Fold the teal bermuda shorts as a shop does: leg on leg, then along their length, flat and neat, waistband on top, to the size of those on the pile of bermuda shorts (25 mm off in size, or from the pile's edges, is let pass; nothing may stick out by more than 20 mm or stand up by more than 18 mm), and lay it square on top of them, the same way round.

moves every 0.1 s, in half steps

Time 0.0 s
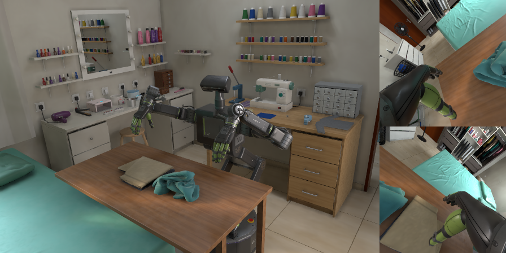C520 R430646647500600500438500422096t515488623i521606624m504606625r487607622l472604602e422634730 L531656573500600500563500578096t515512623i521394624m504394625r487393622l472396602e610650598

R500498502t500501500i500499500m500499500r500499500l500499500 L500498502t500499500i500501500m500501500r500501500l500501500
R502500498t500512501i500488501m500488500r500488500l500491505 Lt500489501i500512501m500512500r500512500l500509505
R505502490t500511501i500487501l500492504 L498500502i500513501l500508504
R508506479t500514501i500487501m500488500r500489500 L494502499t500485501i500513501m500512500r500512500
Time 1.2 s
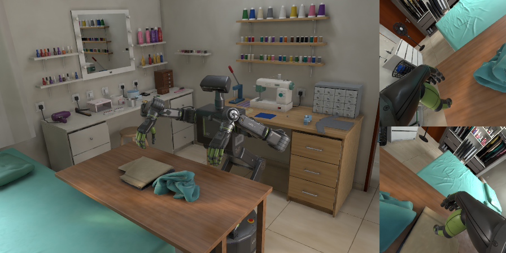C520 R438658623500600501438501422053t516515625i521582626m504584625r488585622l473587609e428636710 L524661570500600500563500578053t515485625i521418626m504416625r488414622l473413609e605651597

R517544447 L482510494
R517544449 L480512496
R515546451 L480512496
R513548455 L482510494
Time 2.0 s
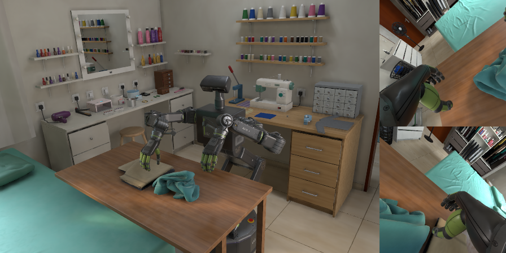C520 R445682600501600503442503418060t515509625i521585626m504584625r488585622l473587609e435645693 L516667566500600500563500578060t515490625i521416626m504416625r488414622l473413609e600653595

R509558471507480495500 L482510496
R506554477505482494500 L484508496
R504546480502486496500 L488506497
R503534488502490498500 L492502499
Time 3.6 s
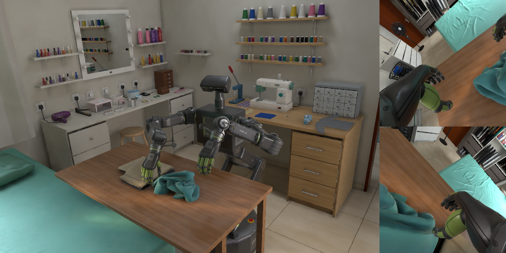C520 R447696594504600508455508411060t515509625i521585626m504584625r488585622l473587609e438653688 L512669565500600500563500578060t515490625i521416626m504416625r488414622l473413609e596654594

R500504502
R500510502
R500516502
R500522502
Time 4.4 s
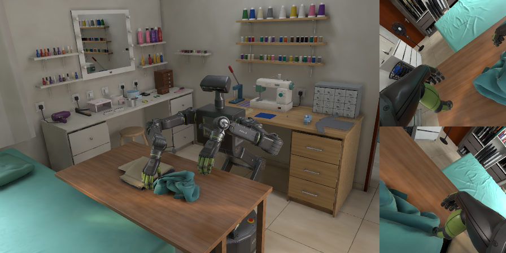C520 R447704594504600508455508411060t515509625i521585626m504584625r488585622l473587609e438657687 L512669565500600500563500578060t515490625i521416626m504416625r488414622l473413609e596654594

R500526502
R500528502
R498528500
R498524500t499500500
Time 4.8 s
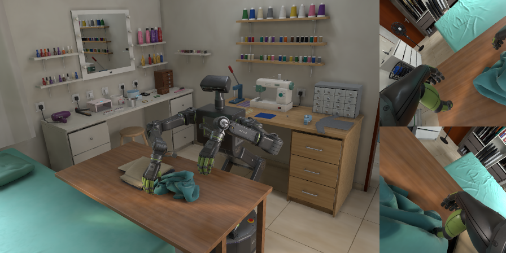C520 R447710593504600508455508411060t515509625i521585626m504584625r488585622l473587609e438661687 L512669565500600500563500578060t515490625i521416626m504416625r488414622l473413609e596654594

R500518502
R500512502
R500508502
hold
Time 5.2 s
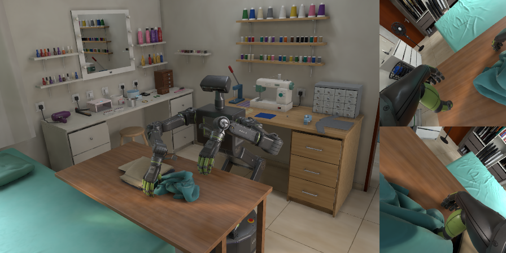C520 R447713593504600507455508411061t515508625i521584625m504584625r488585622l473587609e439662687 L512669565500600500563500578060t515490625i521416626m504416625r488414622l473413609e596654594

hold
Rt500502500
hold
Rt501505500i500495500m500495500r500495500l500495500
hold
Rm500495500r500495500l500495500
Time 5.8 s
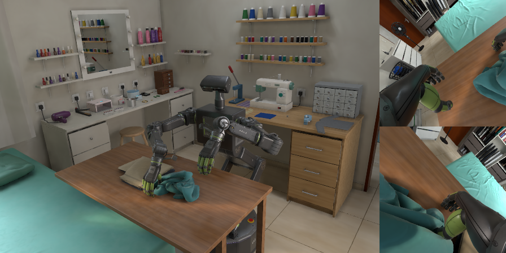C520 R447713593504600507455508411056t515510624i521582625m504581625r488581622l473583609e439662687 L512669565500600500563500578060t515490625i521416626m504416625r488414622l473413609e596654594

Rt500504500i500495500m500495500r500495500l500495500
Rt500504500i500495500m500495500r500495500l500495500
Rt500504500i500495500m500495500r500495500l500495500
Rt500505500i500495500m500495500r500495500l500495500
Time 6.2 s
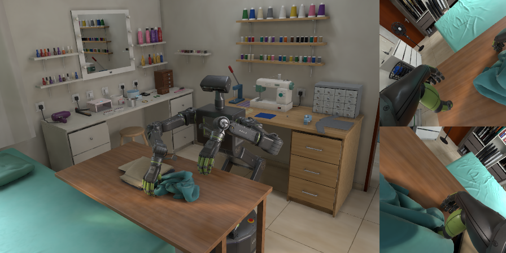C520 R447713593504600507455508411049t515513625i521578626m504575625r488576622l473577609e439662687 L512669565500600500563500578060t515490625i521416626m504416625r488414622l473413609e596654594

Rt500505500i500495500m500495500r500495500l500495500
Rt500505500i500495500m500495500r500495500l500495500
Rt500505500i500494500m500495500r500495500l500495500
Rt500506500i500494500m500495500r500494500l500495500
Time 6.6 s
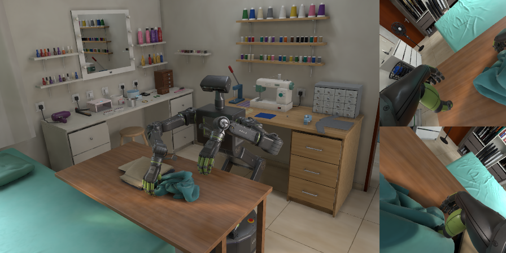C520 R447713593504600507455508411040t515516625i521574626m504569625r488570622l472571609e439662687 L512669565500600500563500578060t515490625i521416626m504416625r488414622l473413609e596654594

Rt500506500i500494500m500495500r500494500l500495500
Rt500506500i500494500m500495500r500494500l500495500
Rt500507500i500494500m500495500r500494500l500495500
Rt500507500i500494500m500495500r500494500l500495500
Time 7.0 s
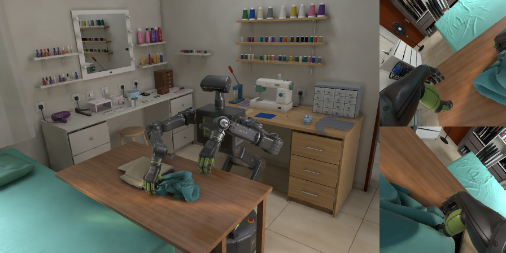C520 R447713593504600507455508411030t515519625i521567626m504563625r488562622l472565609e439662687 L512669565500600500563500578060t515490625i521416626m504416625r488414622l473413609e596654594

Rt500508500i500493500m500495500r500494500l500495500
Rt500504500i500493500m500495500r500494500l500495500
Rt500503499i500492499m500494500r500494500l500495500
Ri500492499m500494500r500494500l500495500
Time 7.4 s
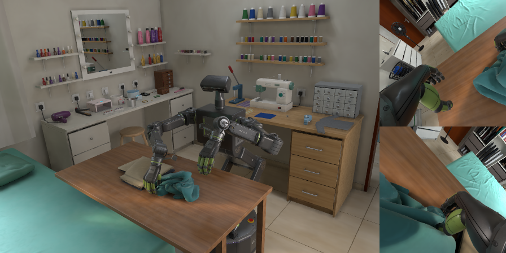C520 R447713593504600507455508411022t515522625i521560626m504557626r488555622l472559609e439662687 L512669565500600500563500578060t515490625i521416626m504416625r488414622l473413609e596654594

Ri500492499m500494499r500494500l500495500
Rm500494500r500494499l500495500
Ri500493500m500494500l501494500
Ri500494499m500494500l501495500
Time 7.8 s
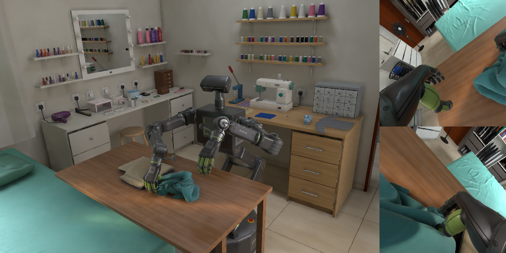C520 R447714593504600507455508411016t515521625i521554626m504551626r487548621l472552609e439662687 L512669565500600500563500578060t515490625i521416626m504416625r488414622l473413609e596654594

Ri500494499r500499500
Rt501514498i499494498m500496498
Rt502533491i498485494m501491495
Rt505547480i498477488m502487492
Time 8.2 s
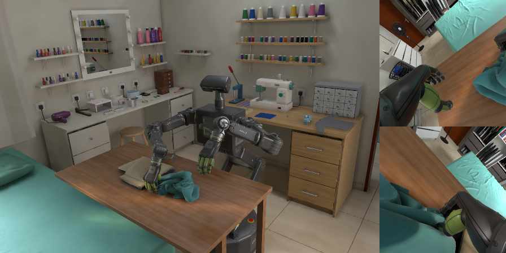C520 R447714593504600507455508411006t516527624i519549625m504547626r487547621l473549609e439662687 L512669565500600500563500578060t515490625i521416626m504416625r488414622l473413609e596654594

Rt505547476i499475486m502486492
Ri500473486
Rt504543477i498473485
Rt504543477i497472485
Rt504544476
hold
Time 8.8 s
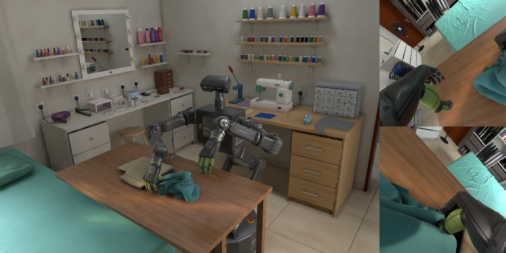C520 R447713593504600507455508411001t518532623i521550626m503547626r487547621l473549609e439662687 L512669565500600500563500578060t515490625i521416626m504416625r488414622l473413609e596654594

hold
hold
hold
hold
hold
R500502502
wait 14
R500498502
R500492502
R500482504
R498470504
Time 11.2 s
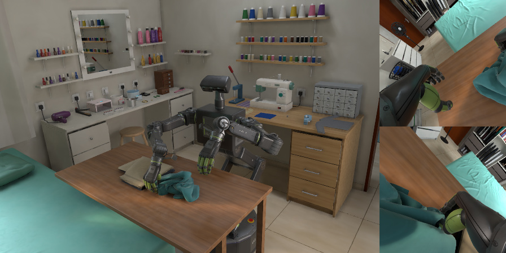C520 R447712593504600508455509411001t518532623i521550626m503547626r487547621l473549609e439661687 L512669565500600500563500578060t515490625i521416626m504416625r488414622l473413609e596654594

R497460506t504544476
R499454508
R499450508
R497448508500502500500
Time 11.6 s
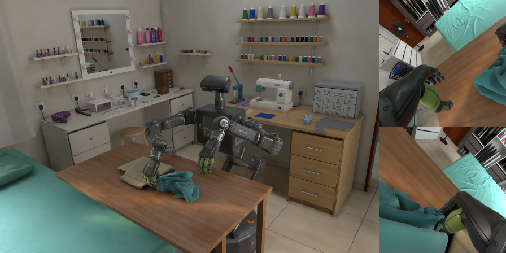C520 R446705594504600507455508411001t518533623i521551626m503547626r487547621l473549609e438657688 L512669565500600500563500578060t515490625i521416626m504416625r488414622l473413609e596654594

R497448510498504500500
R497448512498504502500
R496450516498504502500
R496450518498504502500
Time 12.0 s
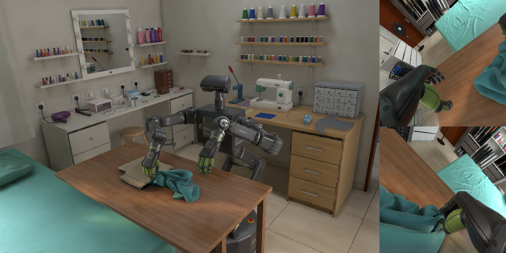C520 R446693596503600506453507412001t518533623i521551626m503547626r487547621l473549609e437652689 L512669565500600500563500578060t515490625i521416626m504416625r488414622l473413609e596654594

R494450520498504502500
R496448520496504502500
R496450522496506500500
R496450524498506500500
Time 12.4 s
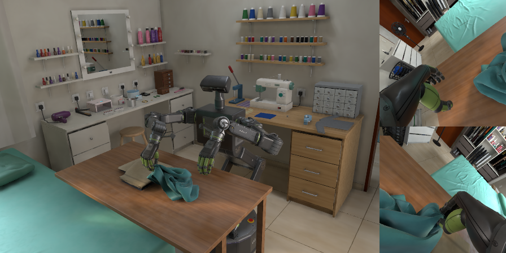C520 R445683599502600503449504414001t518533623i521551626m503547626r487547621l473549609e435646693 L512669565500600500563500578060t515490625i521416626m504416625r488414622l473413609e596654594

R493452525498504502500i496471484
R493452527498504502500
R493454527498504502500
R493458527498504500500
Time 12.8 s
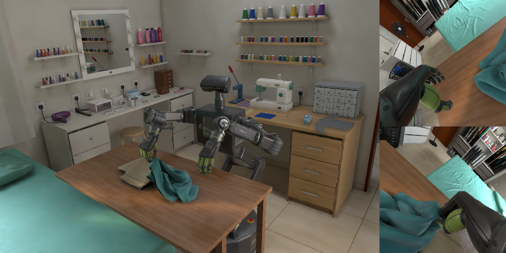C520 R443673604500600502447502415001t518533623i521551626m503547626r487547621l473549609e433642697 L512669565500600500563500578060t515490625i521416626m504416625r488414622l473413609e596654594

R496464524498504500500
R496470520
R496478516500502502500
R497486512
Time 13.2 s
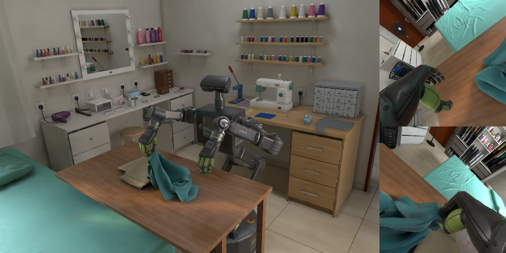C520 R442667608500600501445500417001t518533623i521551626m503547626r487547621l473549609e432639700 L512669565500600500563500578060t515490625i521416626m504416625r488414622l473413609e596654594

hold
R500496504
hold
R500496504498500500500
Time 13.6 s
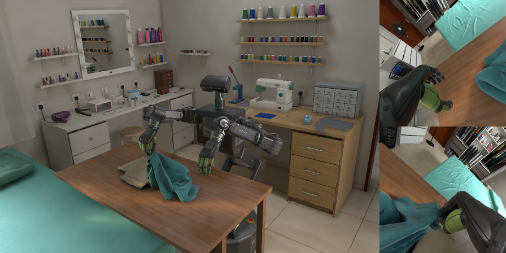C520 R442667609500600501445500417001t518533623i521551626m503547626r487547621l473549609e432638700 L512669565500600500563500578060t515490625i521416626m504416625r488414622l473413609e596654594

R500498504
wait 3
R500496504
hold
hold
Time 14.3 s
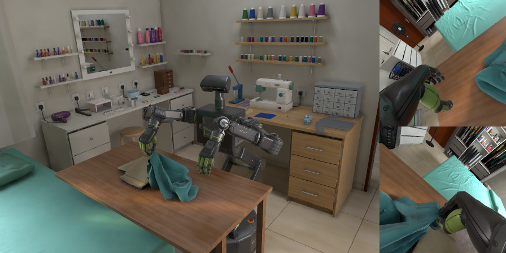C520 R442667609500600500445500417001t518533623i521551626m503547626r487547621l473549609e432639700 L512669565500600500563500578060t515490625i521416626m504416625r488414622l473413609e596654594

R500496504
hold
R500496504
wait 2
L496498504
L488500503502502500500
L478506502502506500500
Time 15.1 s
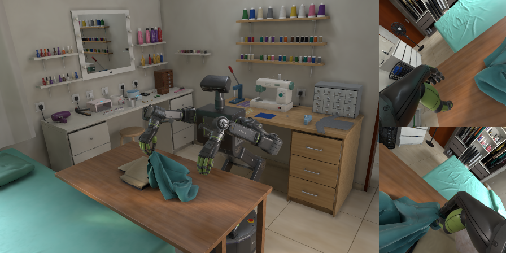C520 R442666609500600500445500417001t518533623i521551626m503547626r487547621l473549609e432638700 L511669565500600500563500577060t515490625i521416626m504416625r488414622l473413609e595654594

L468510501502510500500
L458516500504514500500
L450520501506516501500
L443522504506518501500
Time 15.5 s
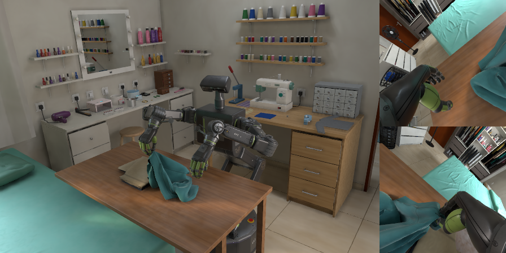C520 R442666609500600500445500417001t518533623i521551626m503547626r487547621l473549609e432638700 L503673565500600504570497571060t515490625i521416626m504416625r488414622l473413609e589655593

L439524506504518500500
Re500500500 L441526506504518500500e452504499
L443528508506518501500
L445526511506518501500
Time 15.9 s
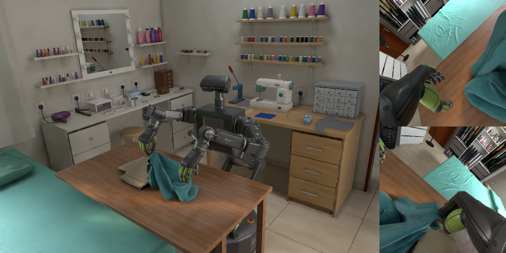C520 R442666609500600500445500417001t518533623i521551626m503547626r487547621l473549609e431638701 L490679566501600508579494561060t515490625i521416626m504416625r488414622l473413609e579657593

L444530513504520500500
L446530515504520500500
L450532517506518501500
L452530521504514500500
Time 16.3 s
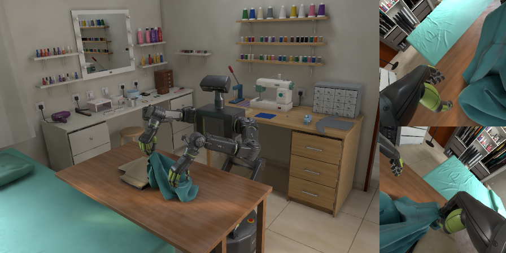C520 R442666609500600500445500417001t518533623i521551626m503547626r487547621l473549609e431638701 L478686568503599512587491548060t515490625i521416626m504416625r488414622l473413609e568660594

L453532523502512500500
L453534523
L455534524
L457534526500500502500
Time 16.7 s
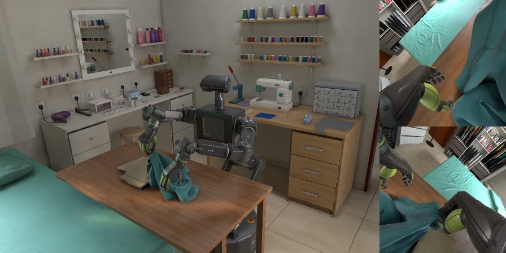C520 R442666609500600500445500417001t518533623i521551626m503547626r487547621l473549609e431638701 L468694573504599513590491543060t515490625i521416626m504416625r488414622l473413609e560663596

L459536524
L466530523
L474524520
L482518514
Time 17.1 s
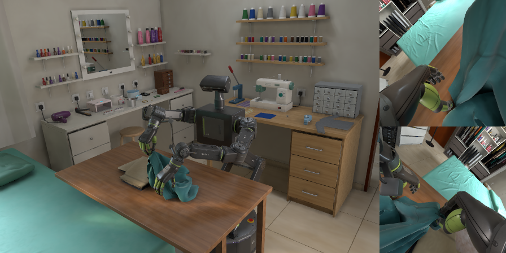C520 R442666609500600500445500417001t518533623i521551626m503547626r487547621l473549609e431638701 L461701577503599513590491543060t515490625i521416626m504416625r488414622l473413609e554666599

L489510511
L495504508
hold
hold
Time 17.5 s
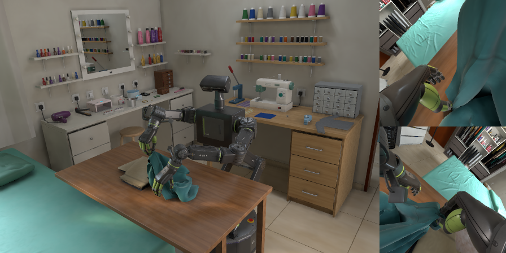C520 R442666609500600500445500417001t518533623i521551626m503547626r487547621l473549609e431638701 L459703579503599513590492543060t515490625i521416626m504416625r488414622l473413609e553667599

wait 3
L502496500e498494500
Le498494500
hold
L502498502
hold
hold
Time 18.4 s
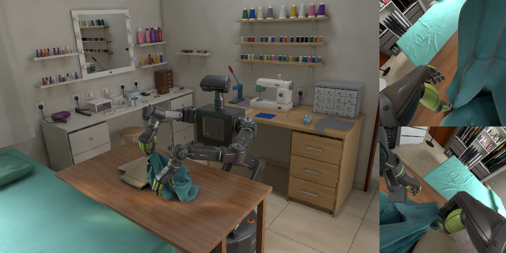C520 R442666609500600500445500417001t518533623i521551626m503547626r487547621l473549609e431638701 L459703578503599513590492543060t515490625i521416626m504416625r488414622l473413609e553666599

L500500500
L498504500
L496508500
L494514499
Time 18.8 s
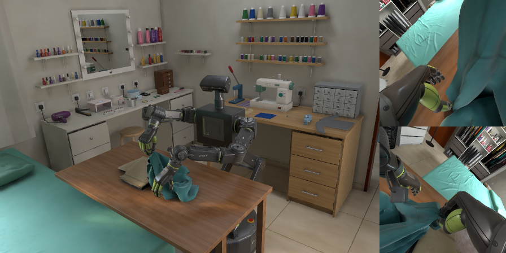C520 R442666609500600500445500417001t518533623i521551626m503547626r487547621l473549609e431638701 L458704578503599513590492543060t515490625i521416626m504416625r488414622l473413609e552667599

L494518499
L496520500
L498520500
L500520500
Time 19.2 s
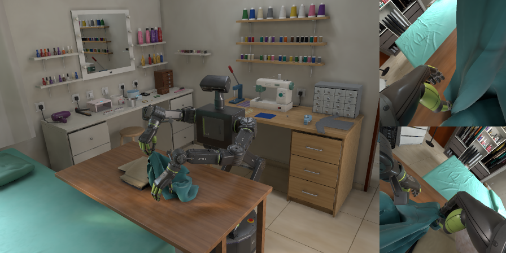C520 R442666609500600500445500417001t518533623i521551626m503547626r487547621l473549609e431638701 L457709578503599513590492543060t515490625i521416626m504416625r488414622l473413609e551669600

L502520500
L504518502
L504514502
L504508502
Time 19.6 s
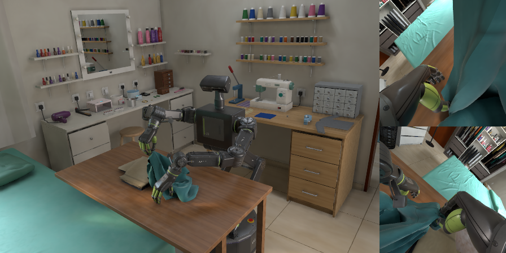C520 R442666609500600500445500417001t518533623i521551626m503547626r487547621l473549609e431638701 L457713578503599513590492543060t515490625i521416626m504416625r488414622l473413609e552671600

hold
L502500502
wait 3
Lt500495500i500504500m500505500r500505500l500505500
hold
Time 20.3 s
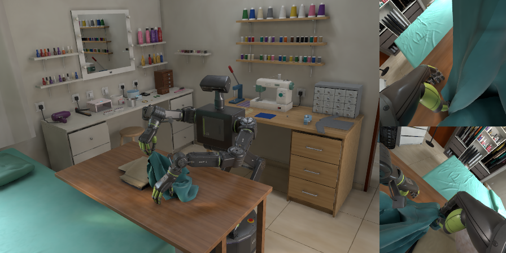C520 R442666609500600500445500417001t518533623i521551626m503547626r487547621l473549609e431638701 L458713578503599513590492543056t515488625i521417626m504418625r488417622l473416609e552672600

Li500504500m500505500r500505500l500505500
Lt500496500i500505500m500505500r500505500l500505500
Lt500496500i500505500m500505500r500505500l500505500
Li500505500m500505500r500505500l500505500
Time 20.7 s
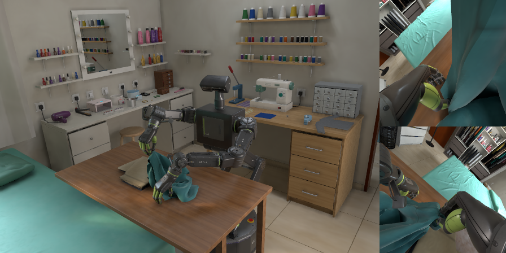C520 R442666609500600500445500417001t518533623i521551626m503547626r487547621l473549609e431638701 L458713578503599513590492543045t515484625i521423626m504424625r488423622l473422609e552672600

Lt500496500i500505500m500505500r500505500l500505500
Lt500496500i500506500m500505500r500505500l500505500
Lt500495500i500506500m500505500r500505500l500505500
Lt500495500i500506500m500505500r500505500l500505500
